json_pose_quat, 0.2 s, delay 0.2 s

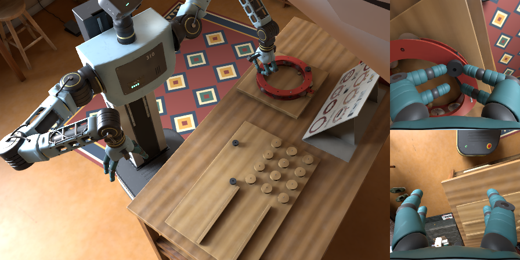R 355 -240 214, 0 0 -100, 0 100 0, 112, tips 19 -66 131, 19 66 131, -19 66 131, -19 -66 131. L 252 508 53, 0 -1 -100, -99 16 0, 21, tips 19 18 109, 19 -20 109, -19 -16 108, -19 16 108. Base. Camera 1030 -386 1248, -49 31 -81, 62 78 -7
{"right": {"position": [0.355, -0.240, 0.214], "rotation": [0.001, 0.000, -1.000, 0.001], "gripper": 0.112, "thumb": [0.019, -0.066, 0.131], "index": [0.019, 0.066, 0.131], "middle": [-0.019, 0.066, 0.131], "ring": [-0.019, -0.066, 0.131]}, "left": {"position": [0.252, 0.508, 0.053], "rotation": [0.001, 0.647, -0.762, 0.004], "gripper": 0.021, "thumb": [0.019, 0.018, 0.109], "index": [0.019, -0.020, 0.109], "middle": [-0.019, -0.016, 0.108], "ring": [-0.019, 0.016, 0.108]}, "base": [0.000, 0.000, 0.000]}

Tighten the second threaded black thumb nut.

{"right": {"position": [0.355, -0.241, 0.214], "rotation": [0.000, 0.000, -1.000, 0.000]}, "left": {"position": [0.267, 0.493, 0.053], "rotation": [0.002, 0.118, -0.993, 0.007], "gripper": 0.006, "thumb": [0.019, 0.015, 0.107], "index": [0.019, -0.014, 0.107], "middle": [-0.019, -0.014, 0.106], "ring": [-0.019, 0.014, 0.107]}}
